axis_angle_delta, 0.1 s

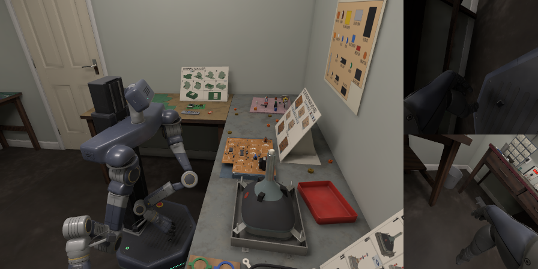R 200 -602 644, 0 0 -100, 50 -86 0, 96, tips 15 -12 123, 21 106 124, 4 106 125, -13 107 122, -28 104 102. L 161 -67 345, 17 47 -87, -94 35 0, 15, tips 15 -26 124, 15 -68 125, 7 -44 74, -10 -40 66, -21 -39 59. Base. Camera 734 -856 1443, -36 81 -46, 93 37 -6

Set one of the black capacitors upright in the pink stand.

right position: 0.0 0.0 -0.9; rotation: -0.98 -0.18 0.06 0.1
left position: 0.0 0.1 -0.9; gripper: 1.5; thumb: 0.0 0.0 0.0; index: 0.0 0.0 0.0; middle: 0.0 0.0 0.0; ring: 0.0 0.0 -0.1; little: 0.0 0.0 0.0
base: 0.0 0.0 0.0
